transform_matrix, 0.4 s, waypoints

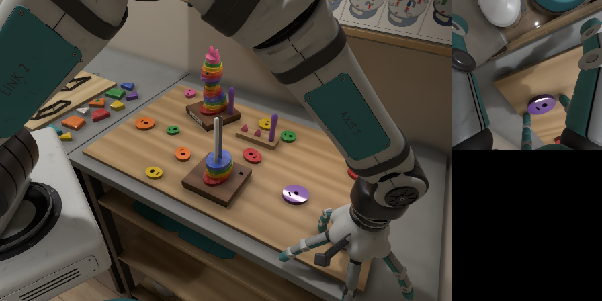R 540 -273 22, 6 5 -100, 78 62 8, 158, tips 0 -118 127, 109 -36 131, 44 61 147, -45 61 147, -109 -36 131. Base. Camera 157 -409 570, 44 62 -65, 83 -56 3
matrix: -0.618 0.784 0.064 0.540 0.786 0.616 0.052 -0.273 0.002 0.082 -0.997 0.022; gripper: 0.158; thumb: 0.000 -0.118 0.127; index: 0.109 -0.036 0.131; middle: 0.044 0.061 0.147; ring: -0.045 0.061 0.147; little: -0.109 -0.036 0.131
base: 0.000 0.000 0.000

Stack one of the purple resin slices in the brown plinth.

matrix: -0.618 0.784 0.064 0.540 0.786 0.616 0.052 -0.273 0.002 0.083 -0.997 0.022; gripper: 0.141; index: 0.111 -0.036 0.129; middle: 0.033 0.046 0.147; ring: -0.033 0.046 0.147; little: -0.111 -0.036 0.129
